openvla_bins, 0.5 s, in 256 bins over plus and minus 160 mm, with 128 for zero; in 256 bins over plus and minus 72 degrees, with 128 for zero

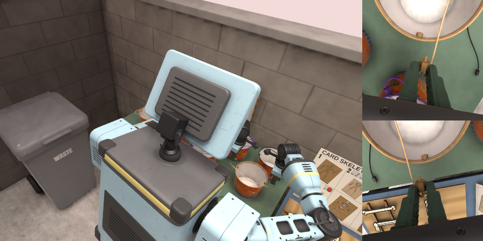R 452 293 1086, -4 77 63, 63 -47 62, 12. L 280 197 1188, -6 77 63, -63 46 -62, 12. Base. Camera 1081, 5 -77 -64

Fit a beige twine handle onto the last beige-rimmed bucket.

130 158 157 128 128 128 1 129 159 156 128 127 128 0 128 128 128
